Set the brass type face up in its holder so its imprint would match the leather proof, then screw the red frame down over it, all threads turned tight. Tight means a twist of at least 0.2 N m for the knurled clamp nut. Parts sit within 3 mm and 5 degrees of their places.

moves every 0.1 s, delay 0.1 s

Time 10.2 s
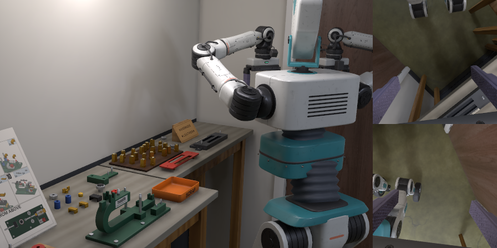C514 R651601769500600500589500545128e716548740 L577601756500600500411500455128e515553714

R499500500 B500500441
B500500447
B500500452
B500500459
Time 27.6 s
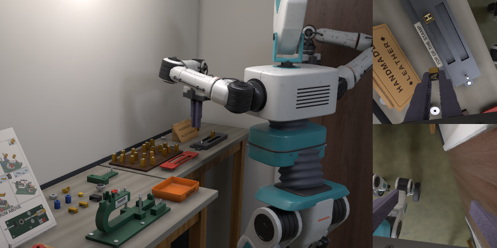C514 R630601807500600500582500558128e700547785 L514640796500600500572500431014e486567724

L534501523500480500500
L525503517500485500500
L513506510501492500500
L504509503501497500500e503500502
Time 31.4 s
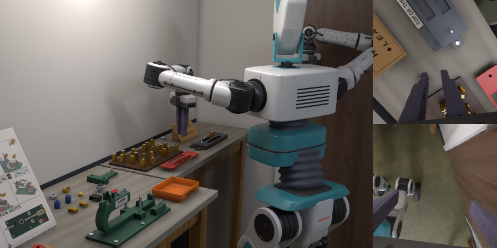C514 R630601807500600500582500558128e700547785 L494643773500600501554500416023e473569701

L457501457499519501500
L457501457499519501500
L457500458500519500500
L457500458500518500500
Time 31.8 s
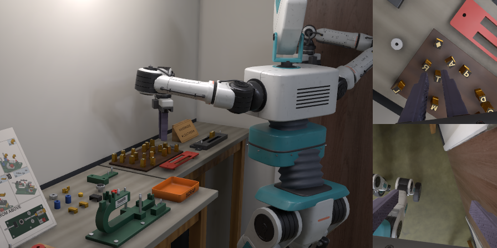C514 R630601807500600500582500558128e700547785 L475643754500600500527500404023e468571679

L457501458499518501500
L457501458499519501500
L459501459499519500500e506502468
L461501461499517500500
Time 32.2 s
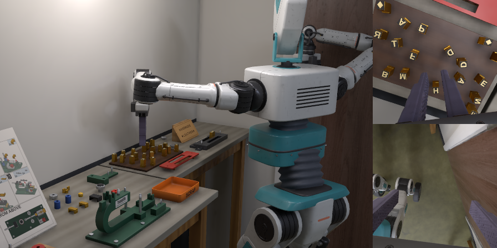C514 R630601807500600500582500558128e700547785 L456643735500600501499501400023e469575661

L466500467500515501500
L473501474500512501500
L482503483499508501500
L492507492
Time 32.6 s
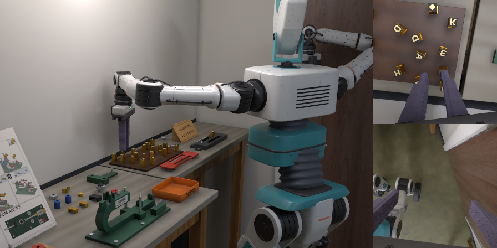C514 R630601807500600500582500558128e700547785 L442644721500600501479501402023e471577651

L497507497499501500500
L499504500
hold
hold
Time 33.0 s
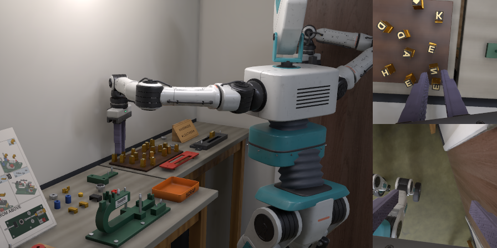C514 R630601807500600500582500558128e700547785 L438646718500600500473500404023e471577651

hold
L501506500501500501500
L501512499501499501500
L500514498
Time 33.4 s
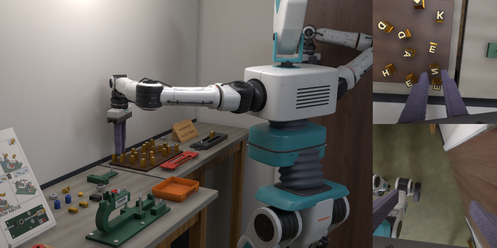C514 R630601807500600500582500558128e700547785 L439647718500600500473500404023e471578650

L500513500500500500477
hold
L500502500
hold
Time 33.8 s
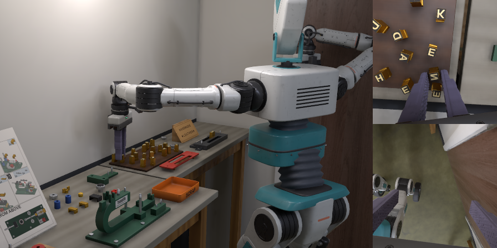C514 R630601807500600500582500558128e700547785 L439652718499600500474500403023e471579650

hold
hold
L500499500
L500492500
L500483500
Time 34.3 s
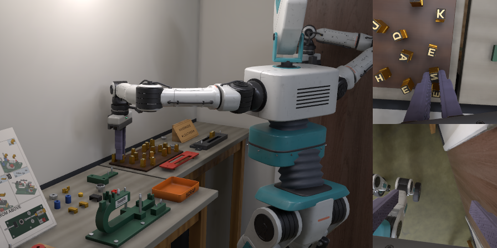C514 R630601807500600500582500558128e700547785 L439652718499600500474500403014e471579650

L501474501500499500500
L504469504500498500500
L513478513500495500500
L523490522500490500500
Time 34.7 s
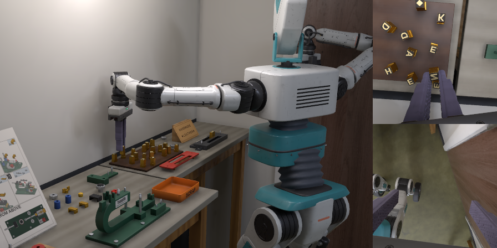C514 R630601807500600500582500558128e700547785 L439642718499600501475501403014e471577650

L533497532499485500500e495493519
L540499539500482499500e494489527
L543499542500481499500
L544500542501481499500
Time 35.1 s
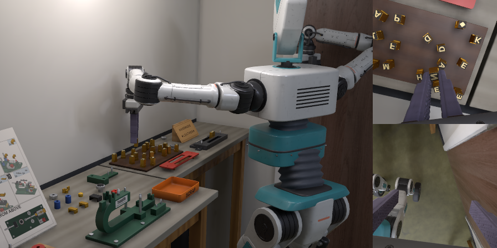C514 R630601807500600500582500558128e700547785 L453639732499600500496500400014e469574658

L544501543501481500500
L544500542500480500500
L544500543501480499500
L544500542501480499500e506490546
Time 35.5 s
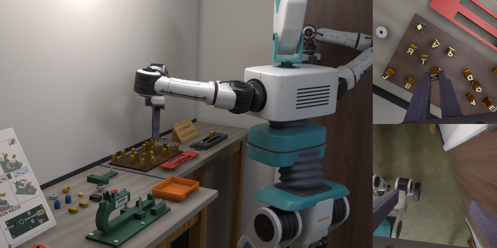C514 R630601806500600500582500558128e700547785 L470639748499600499522500402014e468571676

L544500542501480499500
L543499542501481500500
L543500542501481500500
L544500542501480500500
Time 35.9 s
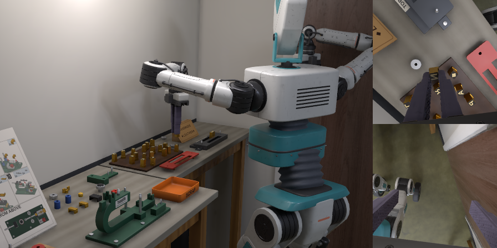C514 R630601807500600500582500558128e700547785 L492639770499600500553500415014e472567698

L544500542501480500500
L543500542501481499500e529496546
L541500540501482499500
L537500537501483500500
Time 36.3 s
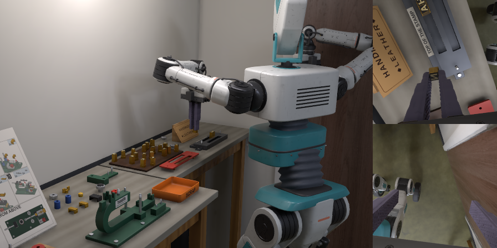C514 R630601807500600500582500558128e700547785 L510639786500600499574500433014e483566720

L530501529501487500500
L522502521501490500500
L511505512501494500500
L503509505
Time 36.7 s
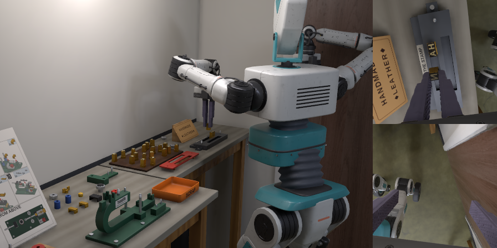C514 R630601807500600500582500558128e700547785 L526640802500600500588500453014e496567734

L500513501
L500514500
L500513500
L500511499
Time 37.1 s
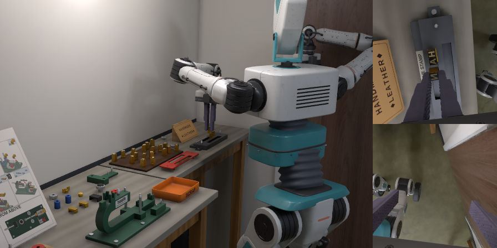C514 R630601807500600500582500558128e700547785 L527645803500600500589500454014e496569735

L500506499
hold
hold
L500500501
L500502502
